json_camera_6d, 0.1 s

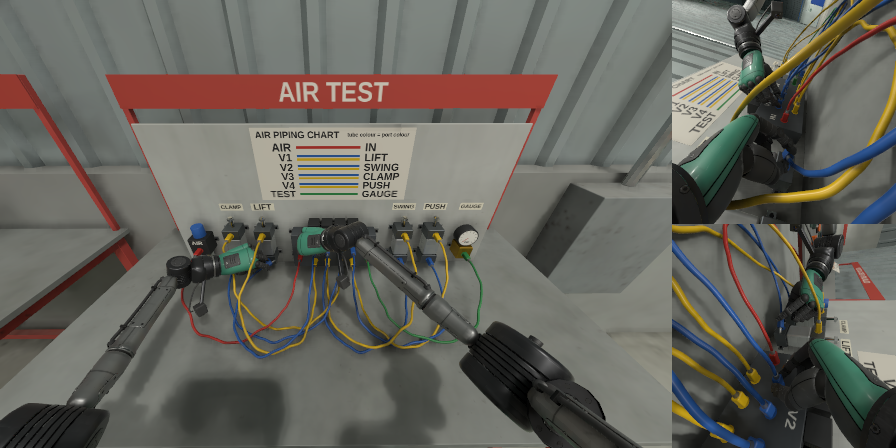R -69 81 686, 1 20 98, -100 1 0, 2, tips 19 34 124, 16 56 125, 7 45 63, -10 43 56, -22 42 51. L -222 129 700, 33 22 92, -88 42 22, 0, tips 7 -39 122, 27 -51 124, 7 -45 63, -10 -43 56, -22 -42 51. Base. Head 0 30. Camera 1396, 0 -84 -54
{"right": {"position": [-0.069, 0.081, 0.686], "rotation": [0.008, 0.979, -0.201, -1.000, 0.009, 0.004], "gripper": 0.002, "thumb": [0.019, 0.034, 0.124], "index": [0.016, 0.056, 0.125], "middle": [0.007, 0.045, 0.063], "ring": [-0.010, 0.043, 0.056], "little": [-0.022, 0.042, 0.051]}, "left": {"position": [-0.222, 0.129, 0.700], "rotation": [0.341, 0.880, -0.329, -0.881, 0.422, 0.215], "gripper": 0.000, "thumb": [0.007, -0.039, 0.122], "index": [0.027, -0.051, 0.124], "middle": [0.007, -0.045, 0.063], "ring": [-0.010, -0.043, 0.056], "little": [-0.022, -0.042, 0.051]}, "base": [0.000, 0.000, 0.000], "head": [-0.002, 0.520]}

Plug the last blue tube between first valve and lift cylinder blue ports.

{"right": {"position": [-0.066, 0.076, 0.697], "rotation": [0.005, 0.981, -0.194, -1.000, 0.007, 0.009], "gripper": 0.000, "thumb": [0.019, 0.063, 0.111], "index": [0.022, 0.027, 0.109], "middle": [0.006, 0.045, 0.063], "ring": [-0.010, 0.043, 0.056], "little": [-0.021, 0.042, 0.051]}, "left": {"position": [-0.222, 0.129, 0.704], "rotation": [0.333, 0.879, -0.341, -0.883, 0.418, 0.215], "gripper": 0.000, "thumb": [0.016, -0.055, 0.116], "index": [0.020, -0.037, 0.117], "middle": [0.007, -0.044, 0.063], "ring": [-0.010, -0.043, 0.055], "little": [-0.021, -0.041, 0.052]}, "base": [0.000, 0.000, 0.000], "head": [0.001, 0.518]}
